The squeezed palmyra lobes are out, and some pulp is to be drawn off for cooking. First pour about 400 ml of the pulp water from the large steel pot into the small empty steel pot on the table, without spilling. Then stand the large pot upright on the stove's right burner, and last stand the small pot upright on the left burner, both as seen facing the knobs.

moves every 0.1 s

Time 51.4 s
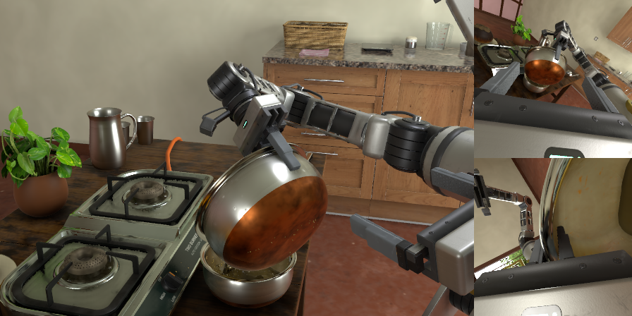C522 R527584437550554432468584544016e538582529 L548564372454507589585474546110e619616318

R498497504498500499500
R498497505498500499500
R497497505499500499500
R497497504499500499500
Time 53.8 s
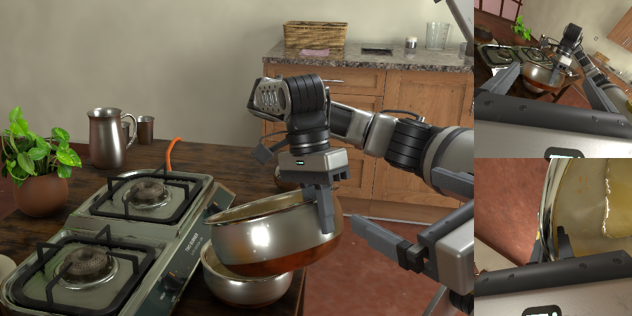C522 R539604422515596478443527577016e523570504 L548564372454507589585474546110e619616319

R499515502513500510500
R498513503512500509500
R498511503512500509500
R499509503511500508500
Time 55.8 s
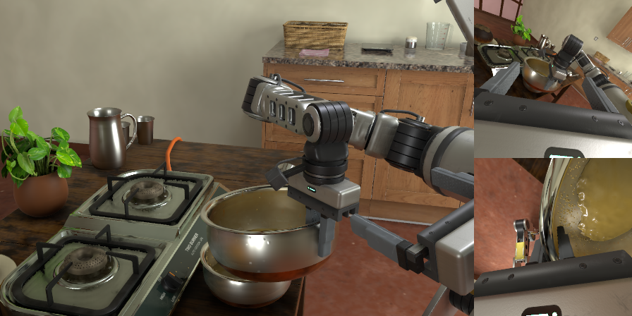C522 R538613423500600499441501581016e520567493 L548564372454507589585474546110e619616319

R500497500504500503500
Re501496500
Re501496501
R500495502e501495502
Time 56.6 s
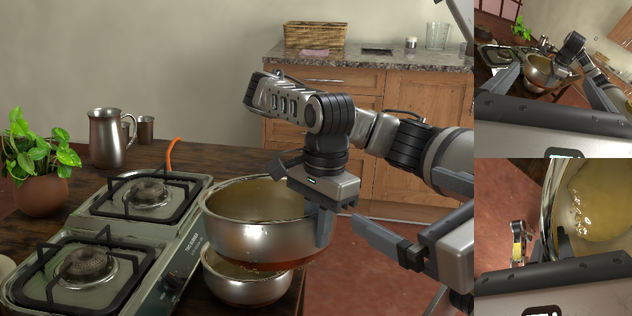C522 R536609425497600503441495580016e520565492 L548564372455507589585474546110e619616318

R487490516508500506500e502495509
R482493522508500505500e503499516
R478498527507500505500e504503523
R474501532507501505500e505507529
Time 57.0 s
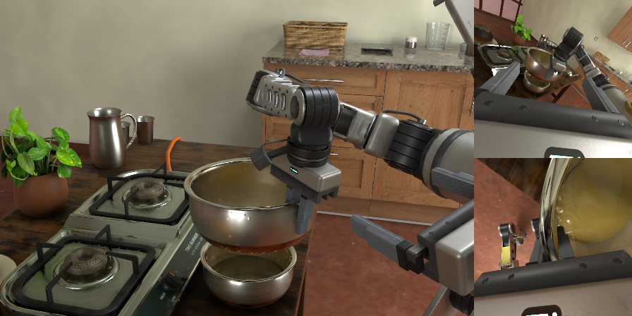C522 R528608435492599509441488580016e522565499 L548564372454507589585474546110e618616318

R470502536507501505500e508509532
R468502539506501505500e511511534
R466500541505500504500e513512535
R466498542e515512534
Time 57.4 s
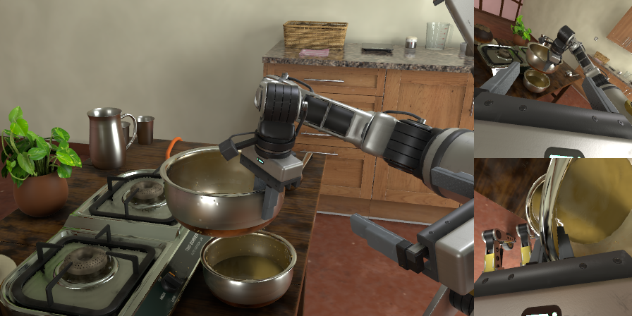C522 R514610452490599513441483579016e527571513 L548564372455507589585474546110e618616318

R465497543e516512530
R464497543e515512525
R464496543e514510521
R464496542e513507517
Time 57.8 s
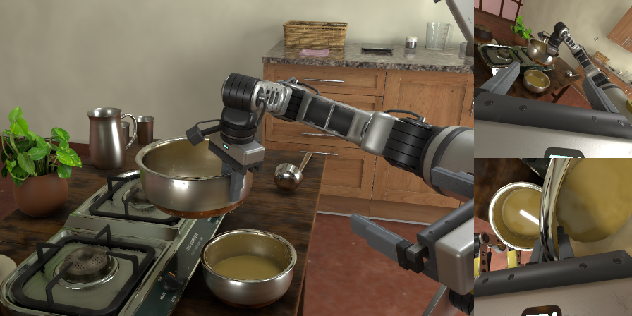C522 R499610471490599513441483579016e534576524 L548564372454507589585474546110e619616319

R464496542e511506513
R464496542e509505510
R464495542e507502507
R465495541
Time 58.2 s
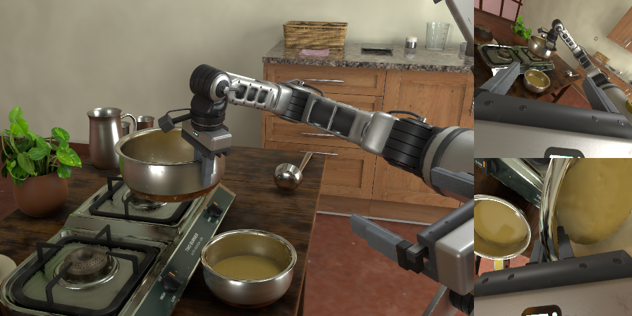C522 R485611489491599513441484579016e539579529 L548564372454507589585474546110e619616318

R466495539
R468495535
R471495532
R475496527
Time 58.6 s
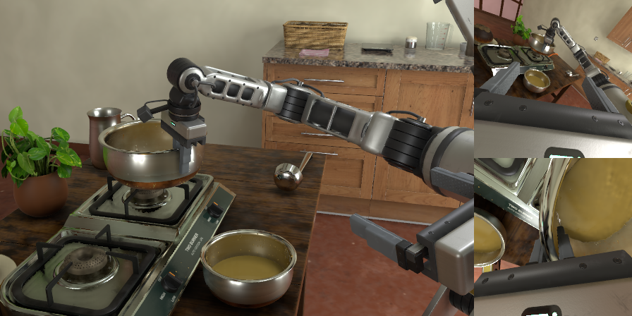C522 R472611504491599513441484579016e538579529 L548564372454507589585474546110e619616318

R479498522
R483501516
R487503511
R492505505
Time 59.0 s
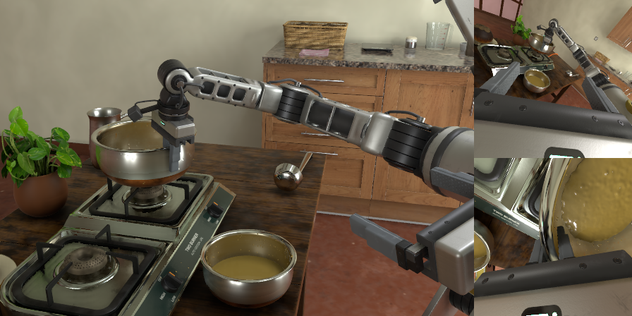C522 R467613511490599513442483579016e537579528 L548564372454507589585474546110e619616318

R496505502
R498505500
R499504500
R499502500
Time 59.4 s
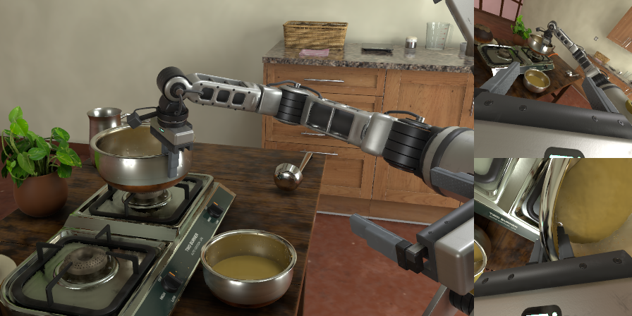C522 R466617511490599514442483579016e537580528 L548564372454507589585474546110e619616318

R500499500
R500498500
hold
hold
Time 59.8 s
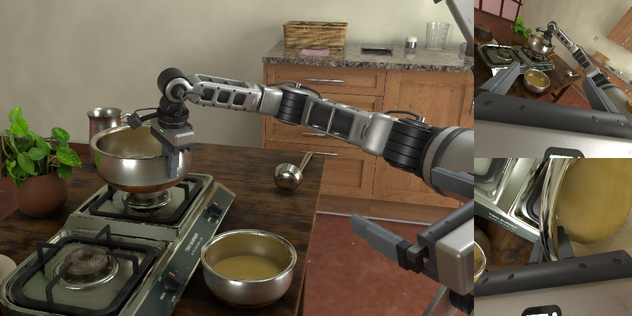C522 R466617511489598514442482579016e538580528 L548564372454507589585474546110e619616318

hold
hold
hold
hold
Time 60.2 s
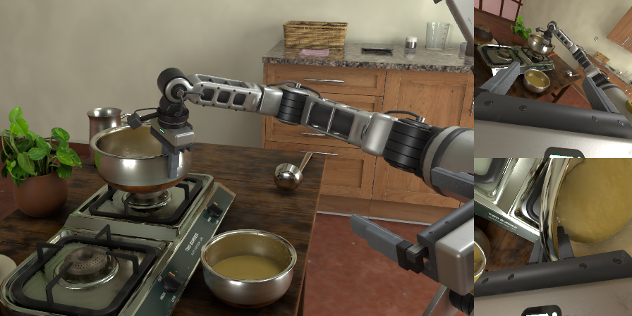C522 R466617511489598514442482579016e538580528 L548564372454507589585474546110e619616318

hold
hold
hold
hold
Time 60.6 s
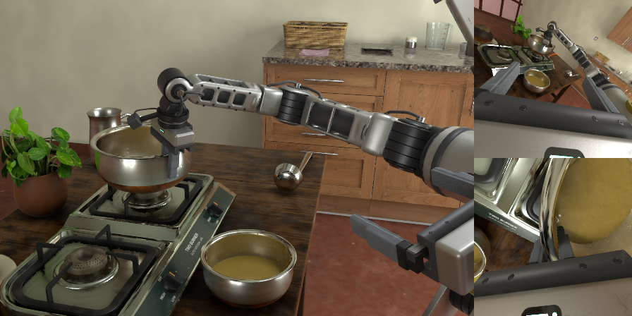C522 R466617511489598514442482579016e538580528 L548564372454507589585474546110e619616318

hold
hold
hold
hold
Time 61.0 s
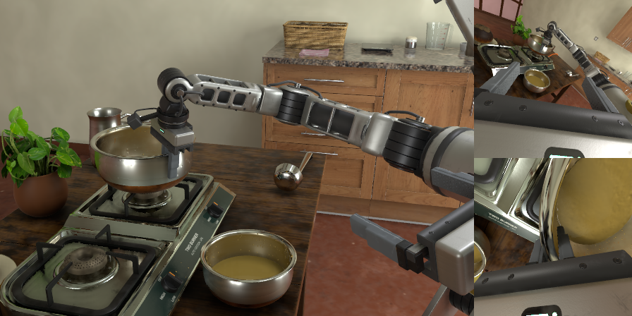C522 R466617511489598514442482579016e538580528 L548564372454507589585474546110e619616318

hold
hold
hold
hold
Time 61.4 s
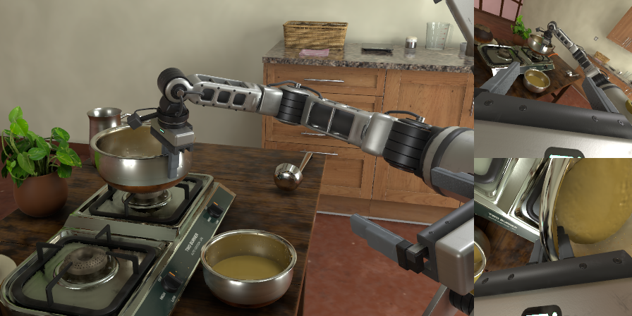C522 R466617511489598514442482579016e538580528 L548564372454507589585474546110e619616318

hold
hold
hold
hold
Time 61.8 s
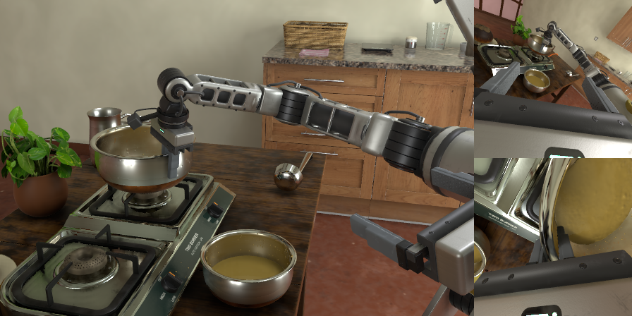C522 R466617511489598514442482579016e538580528 L548564372454507589585474546110e619616318

hold
hold
hold
hold
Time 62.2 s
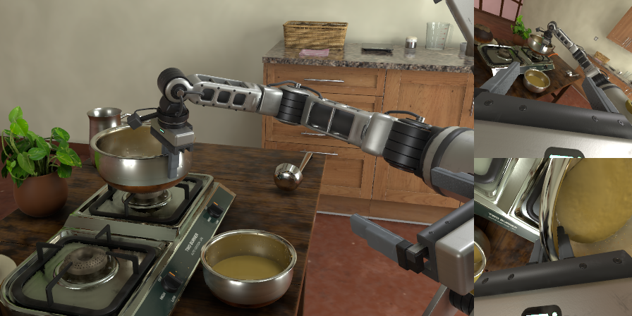C522 R466617511489598514442482579016e538580528 L548564372454507589585474546110e619616318

hold
hold
hold
hold
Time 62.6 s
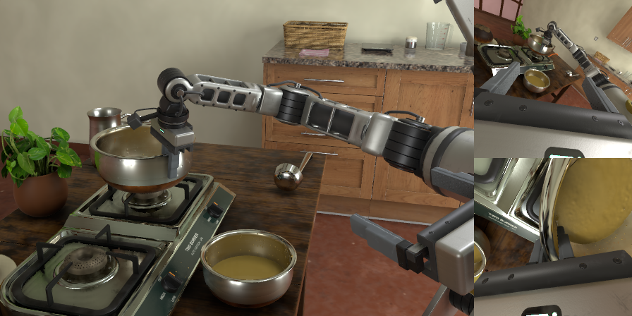C522 R466617511489598514442482579016e538580528 L548564372454507589585474546110e619616318

hold
hold
hold
hold
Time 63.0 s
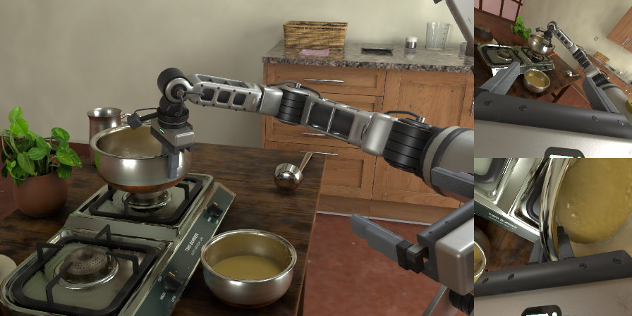C522 R466617511489598514442482579016e538580528 L548564372454507589585474546110e619616318

hold
hold
hold
hold
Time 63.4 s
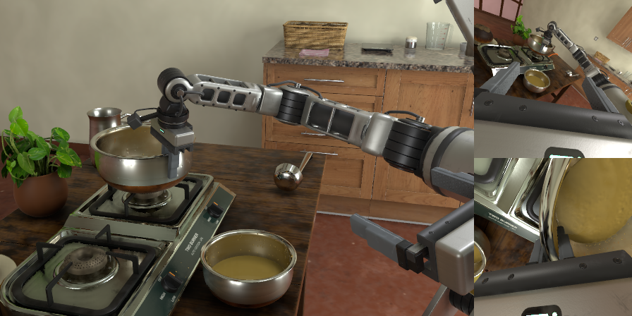C522 R466617511489598514442482579016e538580528 L548564372454507589585474546110e619616318

hold
hold
hold
hold
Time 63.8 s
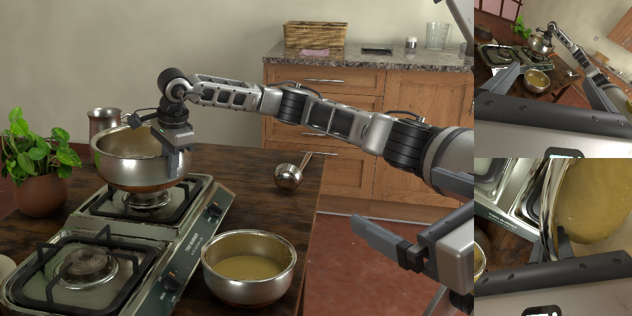C522 R466617511489598514442482579016e538580528 L548564372454507589585474546110e619616318

hold
hold
hold
hold
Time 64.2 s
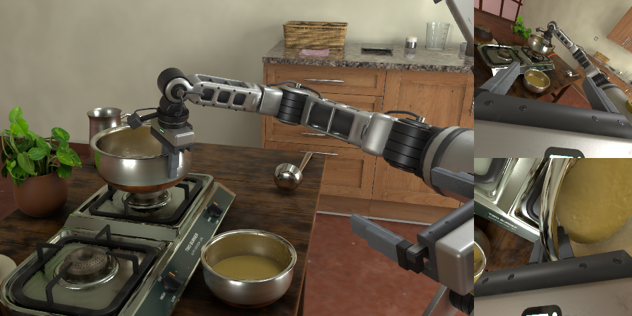C522 R466617511489598514442482579016e538580528 L548564372454507589585474546110e619616318

hold
hold
hold
hold
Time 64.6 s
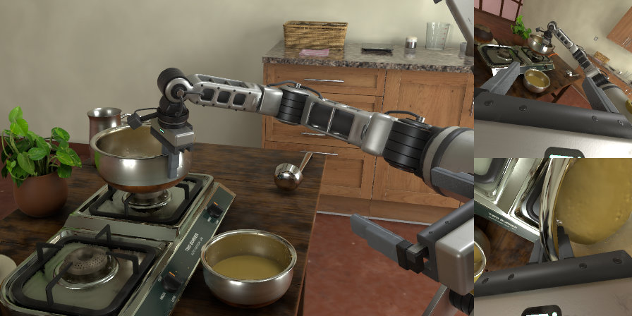C522 R466617511489598514442482579016e538580528 L548564372454507589585474546110e619616318

hold
hold
hold
hold
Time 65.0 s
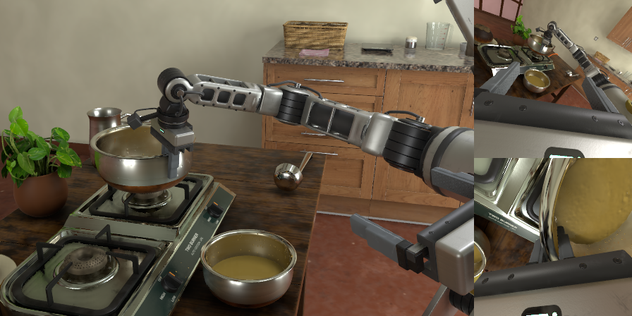C522 R466617511489598514442482579016e538580528 L548564372454507589585474546110e619616318

hold
hold
hold
hold
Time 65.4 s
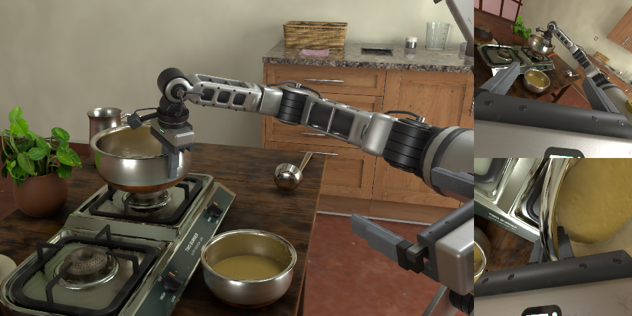C522 R466617511489598514442482579016e538580528 L548564372454507589585474546110e619616318

hold
hold
hold
hold
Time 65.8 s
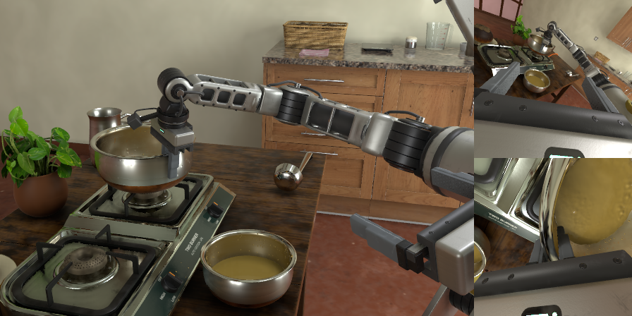C522 R466617511489598514442482579016e538580528 L548564372454507589585474546110e619616318

hold
hold
hold
hold
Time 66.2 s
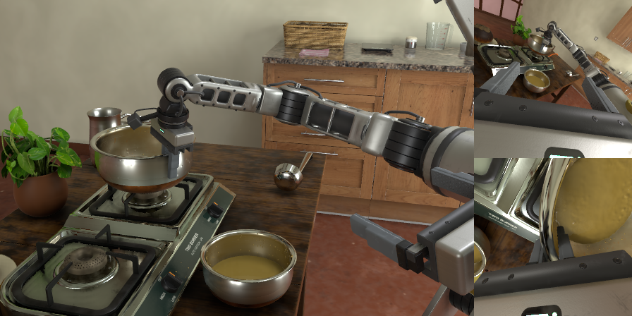C522 R466617511489598514442482579016e538580528 L548564372454507589585474546110e619616318

hold
hold
hold
hold
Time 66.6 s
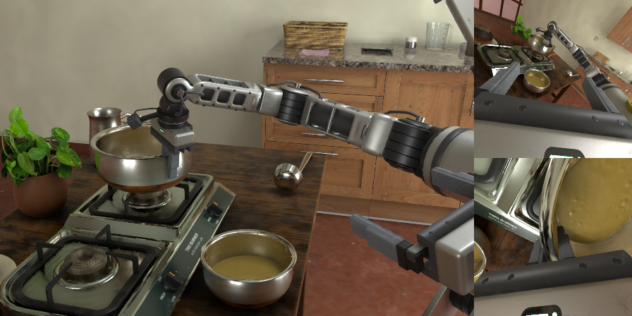C522 R466617511489598514442482579016e538580528 L548564372454507589585474546110e619616318

hold
hold
hold
hold
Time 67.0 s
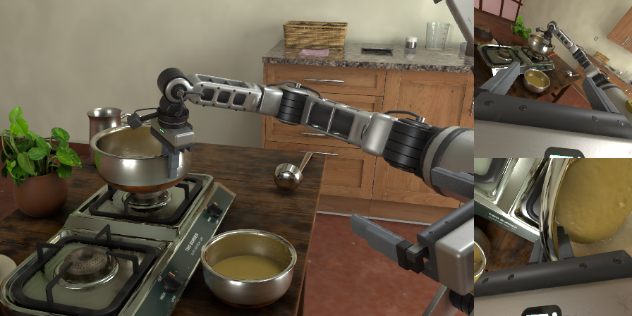C522 R466617511489598514442482579016e538580528 L548564372454507589585474546110e619616318

hold
hold
hold
hold
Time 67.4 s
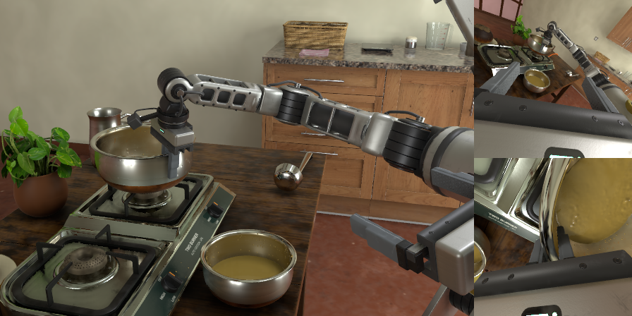C522 R466617511489598514442482579016e538580528 L548564372454507589585474546110e619616318

hold
hold
hold
hold
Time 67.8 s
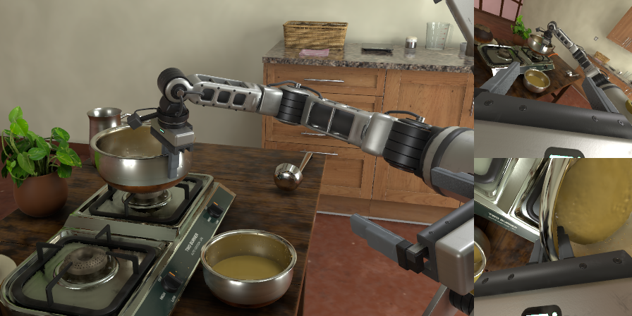C522 R466617511489598514442482579016e538580528 L548564372454507589585474546110e619616318

hold
hold
hold
hold
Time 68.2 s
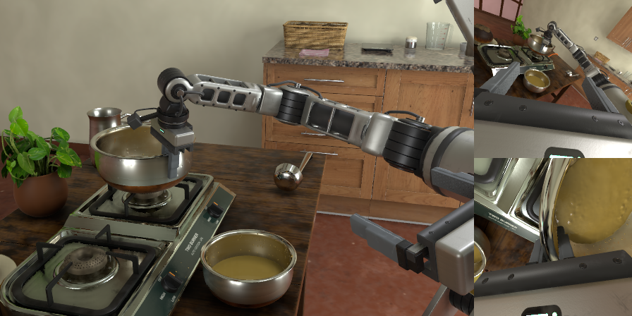C522 R466617511489598514442482579016e538580528 L548564372454507589585474546110e619616318

hold
hold
hold
hold
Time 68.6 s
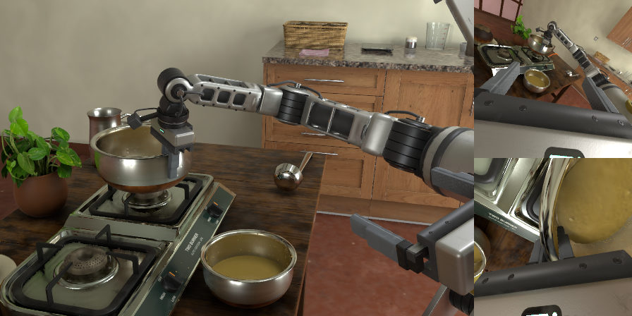C522 R466617511489598514442482579016e538580528 L548564372454507589585474546110e619616318

hold
hold
hold
hold
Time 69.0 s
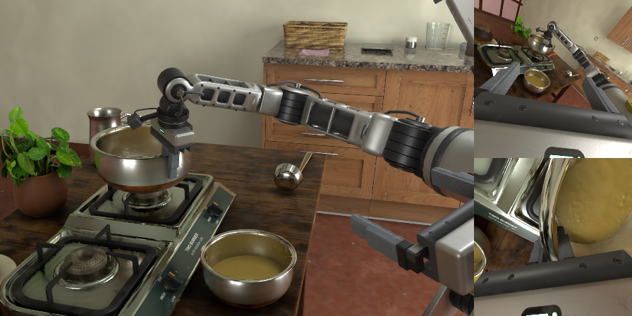C522 R466617511489598514442482579016e538580528 L548564372454507589585474546110e619616318

hold
hold
hold
hold
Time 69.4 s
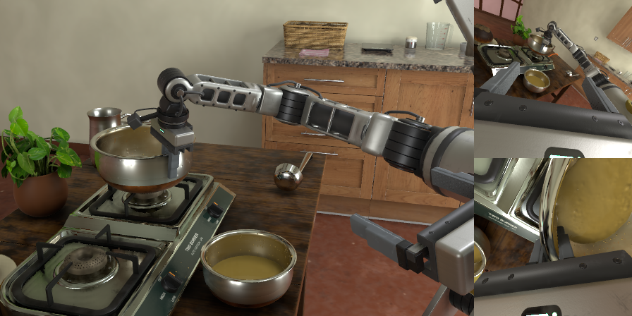C522 R466617511489598514442482579016e538580528 L548564372454507589585474546110e619616318

hold
hold
hold
hold
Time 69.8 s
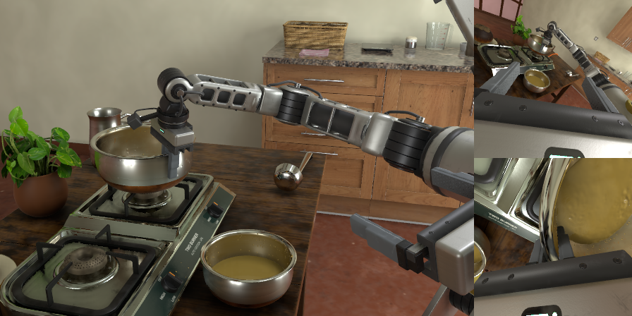C522 R466617511489598514442482579016e538580528 L548564372454507589585474546110e619616318

hold
hold
hold
hold
